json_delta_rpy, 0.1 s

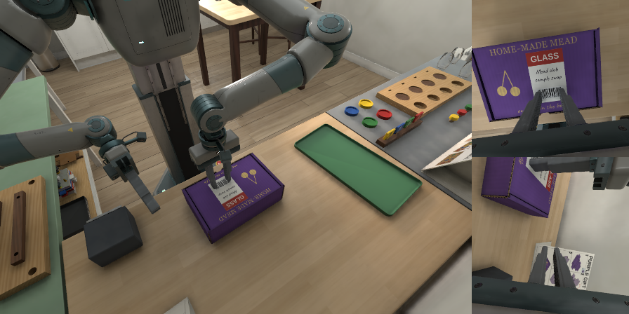R 499 -235 155, 89 15 -42, 42 7 91, 14. L 477 -32 91, 0 0 -100, 2 -100 0, 40. Base. Camera 877 -192 674, -58 32 -75, 53 85 -5

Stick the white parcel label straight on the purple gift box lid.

{"right": {"position": {"x": 0.3, "y": -0.3, "z": 0.0}}, "left": {"position": {"x": 0.4, "y": 0.1, "z": 3.6}}}
